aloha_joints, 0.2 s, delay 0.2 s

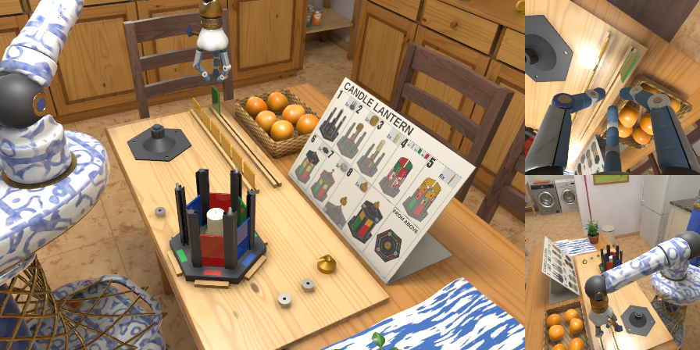R joints -26 52 -53 74 40 73 1, 614 -29 167, -1 -2 -100, 89 -47 0, 25, tips 0 -20 146, 18 10 146, -18 11 146. Torso joints 500. Base. Camera -291 -900 763, 63 47 -61, 62 -79 3
[-0.459, 0.915, -0.924, 1.298, 0.704, 1.275, 0.014, 0.18, 0.000, -0.020, 0.146, 0.018, 0.010, 0.146, -0.018, 0.011, 0.146, 0.500, 0.000, 0.000, 0.000]

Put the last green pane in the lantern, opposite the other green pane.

[-0.425, 1.011, -0.867, 1.143, 0.729, 1.290, 0.061, 0.18, 0.000, -0.021, 0.146, 0.018, 0.010, 0.146, -0.018, 0.011, 0.146, 0.500, 0.000, 0.000, 0.000]
